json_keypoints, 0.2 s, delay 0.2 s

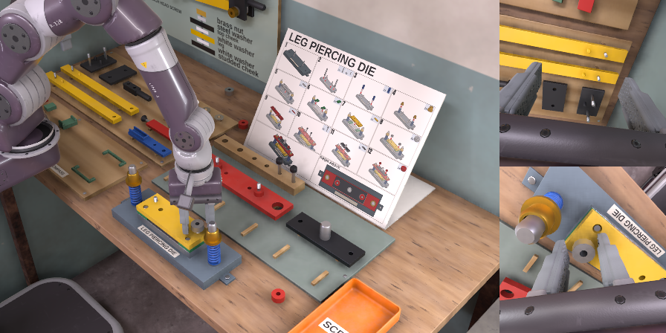R 218 -508 70, 0 1 -100, -76 65 1, 36. L 371 216 157, 1 0 -100, 0 100 0, 94. Base. Camera -374 -1244 934, 56 56 -61, 71 -71 0
{"right": {"points": [218.2, -508.8, 189.6, 239.1, -526.1, 69.4, 196.4, -489.5, 69.8]}, "left": {"points": [369.6, 215.9, 276.9, 370.4, 273.2, 157.1, 370.6, 159.2, 156.8]}, "base": [0.0, 0.0, 0.000]}

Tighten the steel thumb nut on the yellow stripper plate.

{"right": {"points": [218.2, -506.7, 189.6, 239.1, -523.9, 69.3, 196.4, -487.3, 69.8]}, "left": {"points": [369.8, 216.3, 276.8, 370.6, 273.4, 156.9, 370.7, 159.4, 156.8]}, "base": [0.1, 0.1, 0.000]}
